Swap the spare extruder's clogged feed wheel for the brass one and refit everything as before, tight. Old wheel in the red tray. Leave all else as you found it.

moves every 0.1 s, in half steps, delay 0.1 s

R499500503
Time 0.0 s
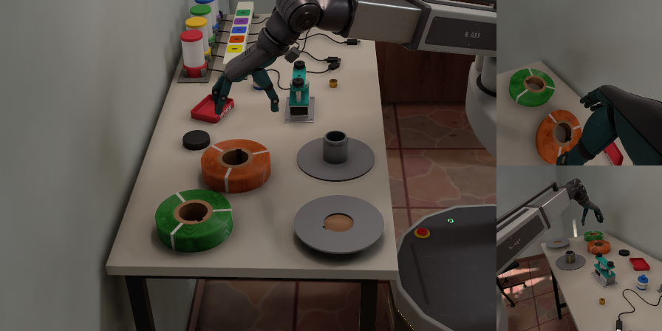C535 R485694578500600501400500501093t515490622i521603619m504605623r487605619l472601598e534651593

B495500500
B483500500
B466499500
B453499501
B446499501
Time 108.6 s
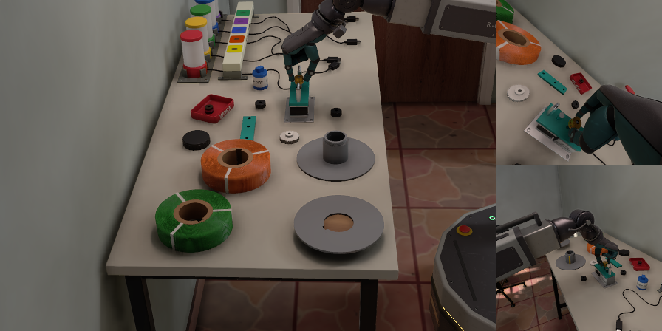C535 R516717652502600500400502509004t515530622i516565623m507533570r492528565l483531557e568671653

R494484502500500487500t500502500i499502500m500504517r499503513l499502514
R496490501499498492500i499499500
Rt500504501i500497500
R498500501500500500500t500504500i501493499
R498500501500504500500t500505500i500497500
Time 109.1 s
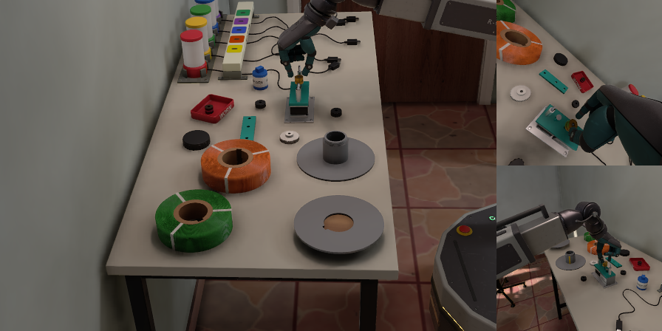C535 R515714652510599499401510508003t515532622i515565623m507536586r491531578l482532570e562667653

R498502501500502500500t500504500i501496500
Rt500503500
R501500502t500502499
Rt501507497i501493498m500499498r500499498l501499499
Rt500501500i500498500m499500500r500500499l501500500
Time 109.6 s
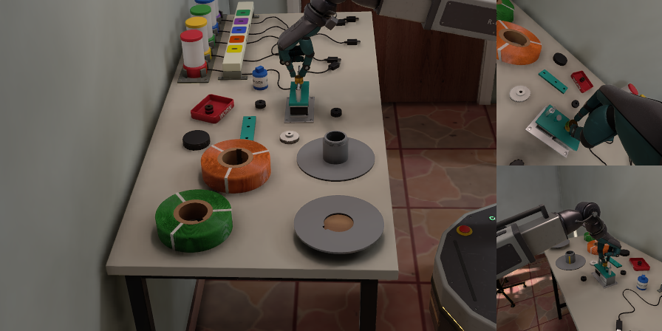C535 R515714652510599499401510509000t515538622i517559622m507536587r491532578l482533570e562667653

Rt500505499i500495499m500499499r500499498l501500499
Rt500502500i500499500m500498496r500499496l501499496
R498504501t499498501i499502501m500500501r500500501l500500501
R498508501
R498508501t499497501r500501502
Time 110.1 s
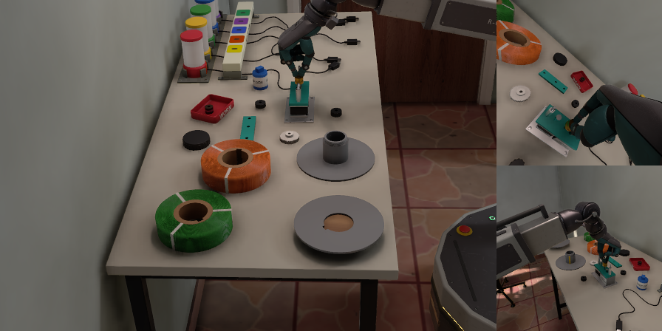C535 R515714652510600499401510509000t516540621i517555621m506536585r492531576l482531567e562667653

R499510503i500501500
R499512503
R499514503
R498516501t499500500i500502501
R498518501t501507498i501496499m500499498r500499498l501500499
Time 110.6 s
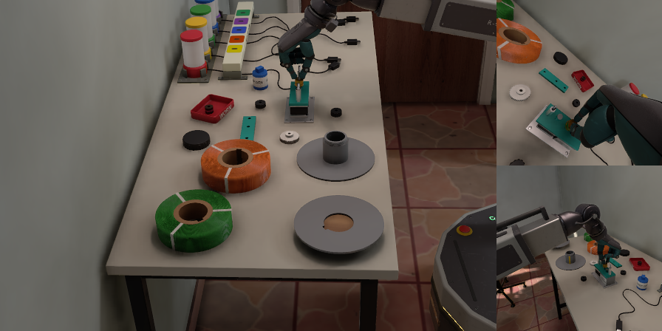C535 R515716652510599499401510509000t515538622i517557621m506536587r492532578l482532570e562668653

R498518501t501509497m500498496r500499496l501500497
R498516501t502511496i501494498m500498496l501499496
R496518501t502511496i501494498m500498496r500499496l501499496
R496520501t502512496i501493498m501498496r500499496l501499496
R496520501t503513495i501492498m501498496r500499496l501500496
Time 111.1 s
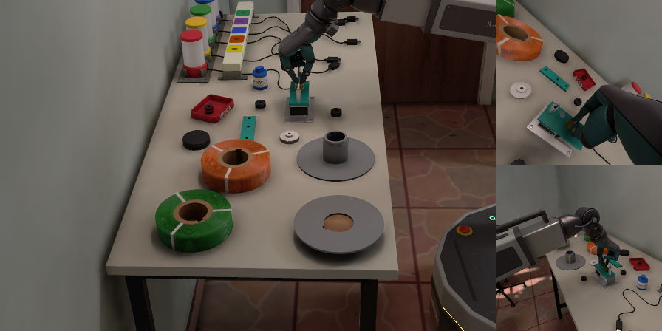C535 R515718652510600499401510509000t514539621i517555621m506535584r492530575l483531566e563671653

R498518501t503515494i501492497m500498496r500499496l501500496
R498520501i501492497m500499496r500499496l501500497
R498522501t502511497i500495499m500499496r500499496l501500497
R498520501t503511496m500499496r500499496l500500497
R496502501t503515495i502490497m500499496r500500496
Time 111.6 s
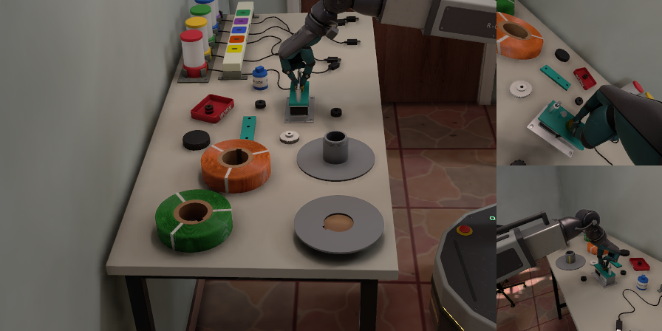C535 R516720652510600499401510509000t514539621i517555621m506533579r492529569l483531560e563672653

Rm500499496r500500496
R498504501i501491497m501499496
Ri501493498m501499496r500500497l501500500
hold
Rt504515494m500500497
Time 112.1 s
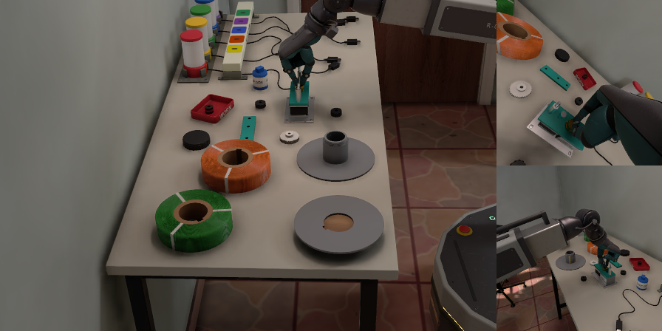C535 R515720652510599499401510509000t513539622i517554621m507532574r492528565l483531557e563672653

Rt503507498i500499500m500500496r500500497l500500498
R498500501t502500500i498506501m500501499r499501499l500500502
R498498501m500501506r499501504l500500507
Rm499502510r499501508l500501510
Rt501500500i500499500m499503513r499502511l500501511
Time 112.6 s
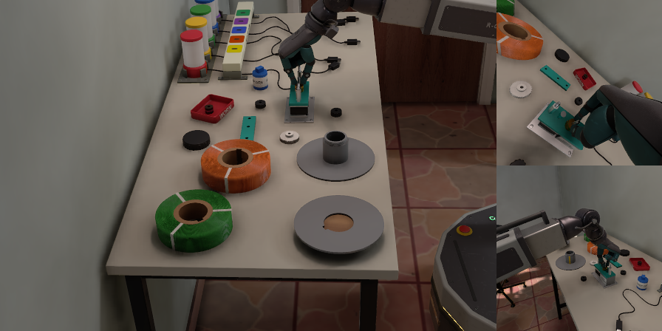C535 R516719652510599499401510509000t514538622i516559622m507533574r492529567l483531560e563671653

Rm500501508
Rm500501505r500501504l500501506
Ri500501500l500501502
Rt500493502i499510502m500501502l500501502
Rt500476504i499523502m500501502
R498500501t500463501i499533499m500501502
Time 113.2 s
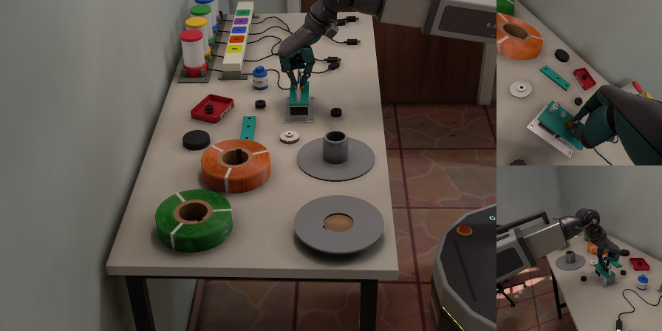C535 R515719652510600499401510509000t514536623i516561622m506535585r491531577l482532569e563671653

R498500501t501464498i500530497r500500501
hold
Rt500487497i500512497
hold
Rr500500499
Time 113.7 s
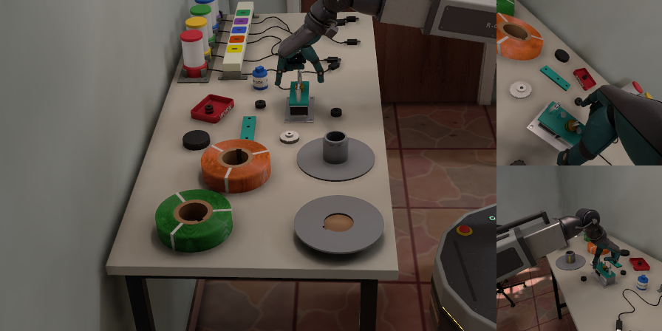C535 R515719652510599499401510509060t515493623i515599620m506536586r491531579l482532570e563671653

R498496501t500502500i500496501
R498488501t500506500i500492502
R499478498500498500500t500509500i500491502
R497474491498496501500t500510500i500493502
R493478475499494503500t500509498i500493498
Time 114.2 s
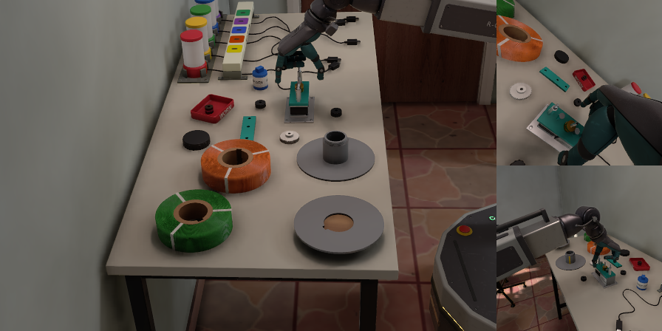C535 R515717652510599499401510509054t515496622i515595621m506536586r491531578l482532570e563669653

R488488449500490504500t500511490i500492493
R481502426500486504500t500510488
R478516412500484506500t500505493i500496493
R477530410500482506500t500502496i500496493
R478544412498482507500t500503499i500498500
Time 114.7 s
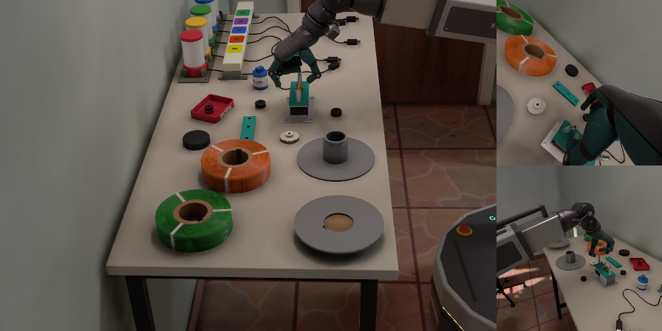C535 R512715637506600500400506499034t515512611i515585614m506536586r491531578l482532570e561669643

R481556426498484507500t500501498i500500499
R488562445498484507500t500501499i500498499
R492560467498488505500t500504500i500493498m500499498r500500497l501500499
R495546487499492503500t500508499i501490498m500498496r500499496l501499496
R499528496499496503500t500499500i500502500m500501501r500500501l500500501
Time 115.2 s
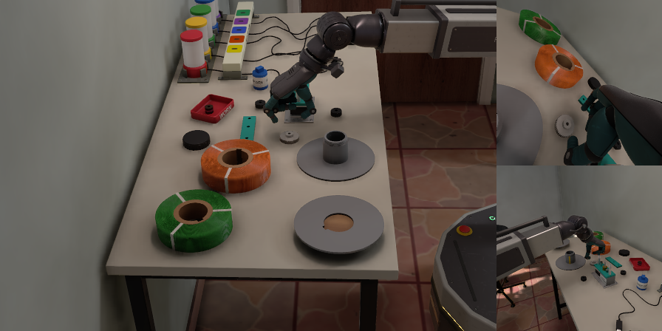C535 R508729619501600500401501484029t515514610i515580611m507536586r491531578l482532570e559681631

Rt500500499i500501500m500501501r499500500l500500501
Rt500495499i499506499m500501503r500501502l500501502
Rl500501502
R499500503
hold
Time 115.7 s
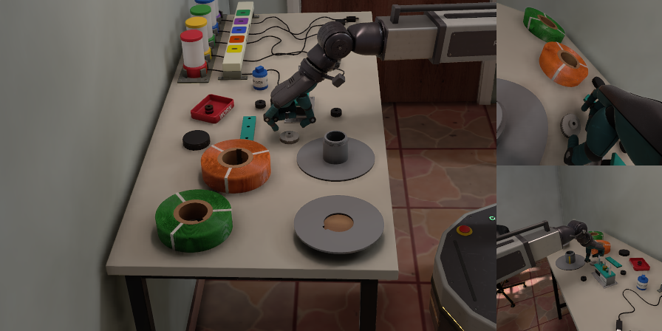C535 R508733619500600500402500482029t515514608i515581609m507536587r491532578l482532570e559685631

hold
R497500503
hold
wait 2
R499508503
R499518503
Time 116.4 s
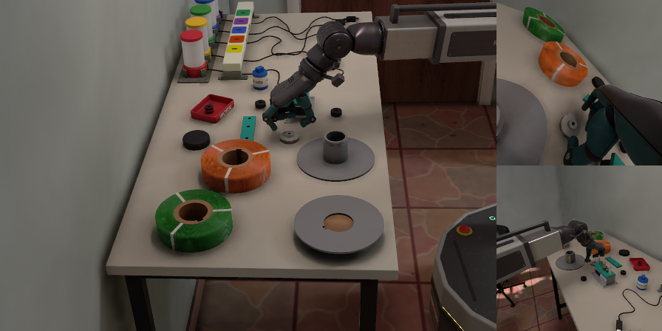C535 R508733619500600500402500483031t515513608i515582609m507536587r492532578l482532571e559685631

R499530503
R499534503
R501528502
R501518502
R499508503
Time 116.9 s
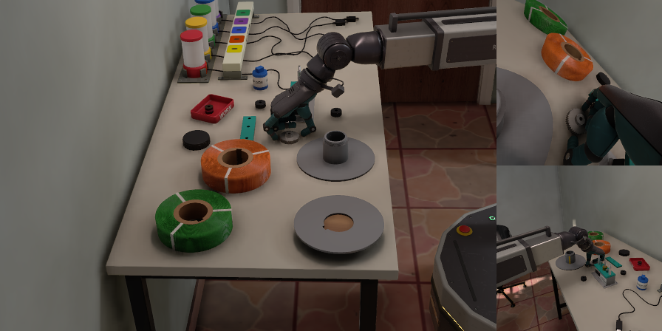C535 R508740619500600500402500483031t515513608i515582609m507536587r492532578l482532571e559690632

R498508501
Rt501505498i501496496
Rt501506498i501495497
Ri501495497
Rt501504498i501496499
Rt501504499i501495500
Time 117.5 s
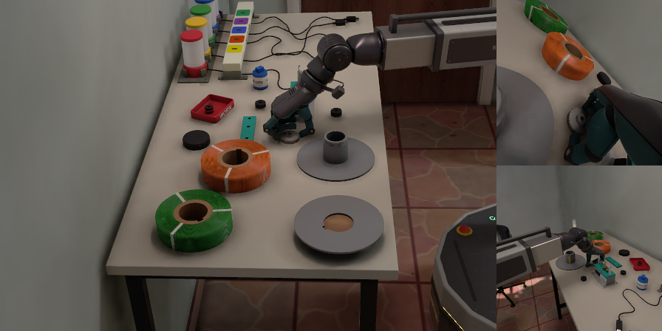C535 R508740619500600500402500483023t516519606i516578606m507536587r492532578l482532571e559691632

Rt500501500i500498499m500500499r500499499l501500500
Rt500504500i501495499m500499497r500499496l501499498
Rt500508498i501491497m500498496l502499496
Rm500498496r500499496
Rt501509498i502491497m500498496r500499496l502499496
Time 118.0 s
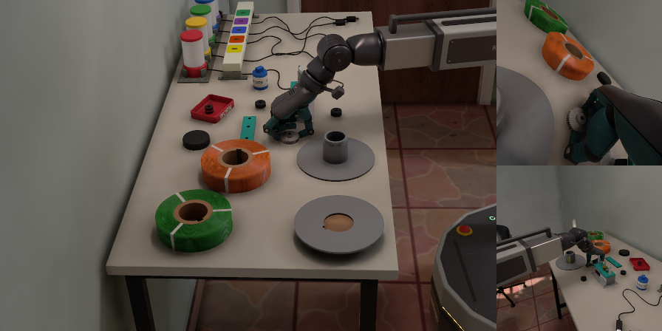C535 R508741619500600500402500483020t516520605i517576605m507535585r492531576l482531568e559691631

Rm500498496r500499496l501499496
Rm500499496r500499496l501499496
Ri501491498m500499496r500499496l501500496
R499496503m500499496r500499496l501500497
R499488503m500499496r500499496l501500497
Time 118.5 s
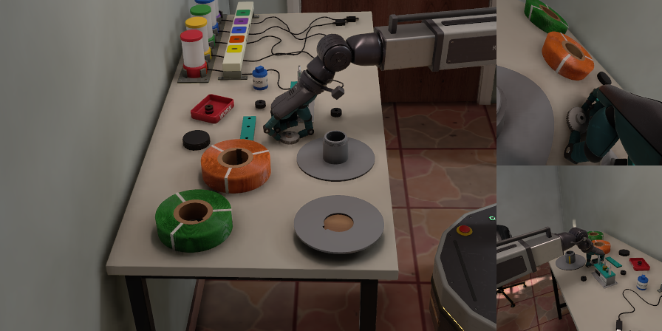C535 R508741619500600500402500483019t516520605i517575605m507532578r492529571l483530562e559691631

R499472503500502500500m500499496r500499496
R500452504500504500500m500500497r500499496l500500498
R502436512500508500500
R505422526500512500500m500501498r500500497l500501499
R509418541500514500500
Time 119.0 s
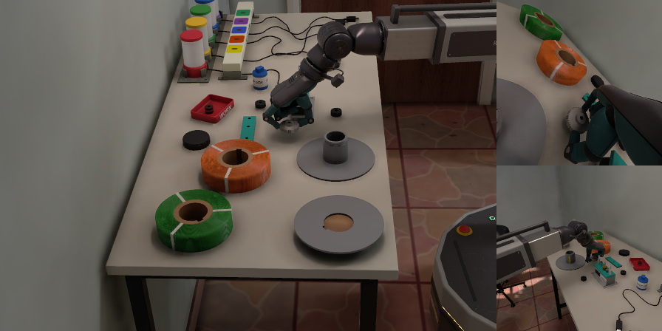C535 R508731620500600500401500486018t517520606i517575605m507532573r492528566l483530558e560683632

R514424556499514498500m500501498
R517436568499514498500m500500498r499501498
R518450579500514500500
R521466586500514500500
R522484588502514499500
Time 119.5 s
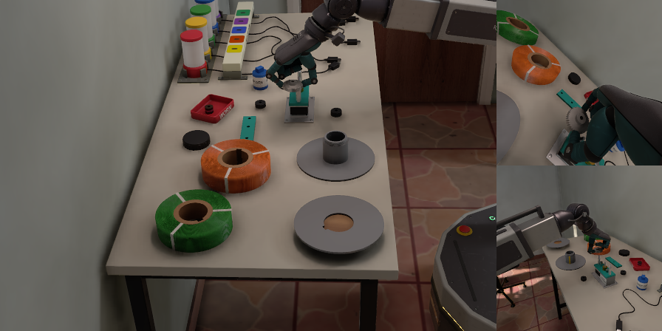C535 R512713635500600500400500498018t517520606i517575605m507532570r492529564l483531557e564668641

R518502577502512499500
R512518555500510500500
R506526534500506500500
R501526515502504499500
R500518504
